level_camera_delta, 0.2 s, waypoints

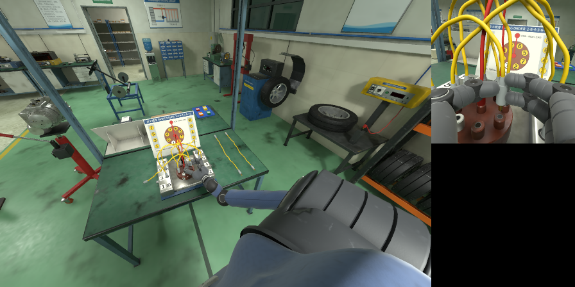R -181 757 702, -61 5 79, 79 -2 61, 7, tips 0 -17 159, 15 11 160, -15 14 160. Base. Head -40 39. Camera 1732, 0 64 77, 100 0 0

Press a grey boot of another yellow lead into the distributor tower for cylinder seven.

R498499499500500500493t500518487i500485491m500484491 B500500501 E504501
